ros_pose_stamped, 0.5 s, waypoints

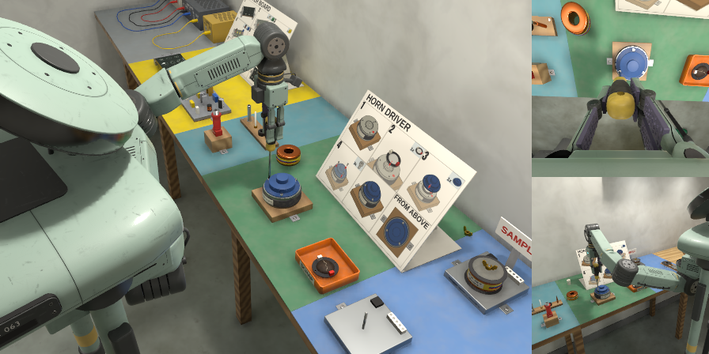R 704 216 230, 1 0 -100, -20 -98 0, 31. Base. Camera -5 -594 924, 51 60 -62, 76 -65 0
pose: {position: {x: 0.7042, y: 0.2163, z: 0.2298}, orientation: {x: -0.995, y: 0.102, z: -0.003, w: 0.002}}
gripper: {position: 0.0307}
base: {forward: 0.0000, left: 0.0000, turn_left: 0.000}

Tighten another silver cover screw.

pose: {position: {x: 0.7014, y: 0.2161, z: 0.2278}, orientation: {x: -0.766, y: 0.643, z: 0.001, w: 0.002}}
gripper: {position: 0.0003}
base: {forward: 0.0000, left: 0.0001, turn_left: 0.000}
